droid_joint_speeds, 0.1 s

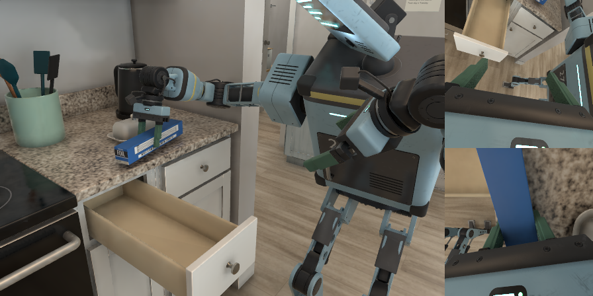R joints -14 70 65 107 -94 96 -13, 363 -595 926, 26 6 -96, 22 -97 0, 49. L joints 109 25 -45 94 -63 90 -9, 463 23 1111, -30 -74 -61, -93 7 37, 110. Torso joints 358. Camera 1008 211 1328, -73 -57 -39, -62 79 1

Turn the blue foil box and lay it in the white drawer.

[0.07, 0.08, 0.14, -0.03, 0.08, 0.20, 0.04, 0.64, 0.00, 0.00, 0.00, 0.00, 0.00, 0.00, 0.00, 0.00, 0.000]
